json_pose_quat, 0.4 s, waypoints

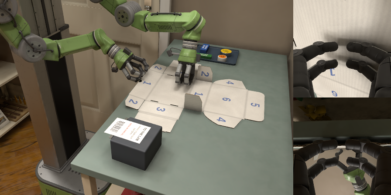R 376 28 21, 85 1 -52, -1 100 0, 11, tips 18 -14 130, 18 13 130, -18 15 131, -18 -15 131. L 549 33 10, 2 -39 -92, 2 92 -39, 13, tips 19 14 130, 18 -15 131, -18 -15 131, -18 16 131. Base. Camera 776 -931 597, -31 77 -55, 93 38 0
{"right": {"position": [0.376, 0.028, 0.021], "rotation": [0.488, -0.003, 0.873, 0.002], "gripper": 0.011, "thumb": [0.018, -0.014, 0.130], "index": [0.018, 0.013, 0.130], "middle": [-0.018, 0.015, 0.131], "ring": [-0.018, -0.015, 0.131]}, "left": {"position": [0.549, 0.033, 0.010], "rotation": [0.013, 0.006, 0.980, -0.198], "gripper": 0.013, "thumb": [0.019, 0.014, 0.130], "index": [0.018, -0.015, 0.131], "middle": [-0.018, -0.015, 0.131], "ring": [-0.018, 0.016, 0.131]}, "base": [0.000, 0.000, 0.000]}

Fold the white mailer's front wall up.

{"right": {"position": [0.387, 0.029, 0.042], "rotation": [0.557, -0.003, 0.830, 0.005], "gripper": 0.023, "thumb": [0.018, -0.019, 0.134], "index": [0.018, 0.019, 0.134]}, "left": {"position": [0.539, 0.033, -0.012], "rotation": [0.002, -0.002, 0.977, -0.214], "gripper": 0.023, "thumb": [0.019, 0.024, 0.135], "ring": [-0.018, 0.020, 0.133]}}
